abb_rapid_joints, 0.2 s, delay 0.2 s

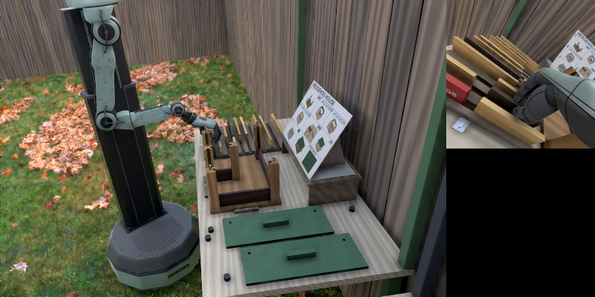R joints -69 -20 113 -10 -49 14, 231 368 51, 8 13 -99, 51 84 15, 9, tips 19 41 149, 31 68 150, 8 69 150, -13 49 79. Torso joints 720. Base. Camera 1602 -486 897, -72 48 -49, 60 80 -9
MoveAbsJ [-69.0,-19.7,113.0,-9.9,-48.5,13.9], vmax, fine, tool0;
g_MoveTo 8.9;
Set_thumb [19.3,40.6,148.6];
Set_index [30.8,68.3,150.4];
Set_middle [7.9,68.9,149.7];
Set_ring [-13.3,48.6,79.1];
Set_torso [720.2];
Set_base [0.0,0.0,0.0];

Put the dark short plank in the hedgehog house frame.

MoveAbsJ [-68.8,-19.8,117.6,-9.0,-53.2,12.6], vmax, fine, tool0;
g_MoveTo 0.0;
Set_thumb [23.3,70.6,136.6];
Set_index [27.6,52.8,144.7];
Set_middle [6.9,55.9,142.7];
Set_ring [-13.3,48.6,73.5];
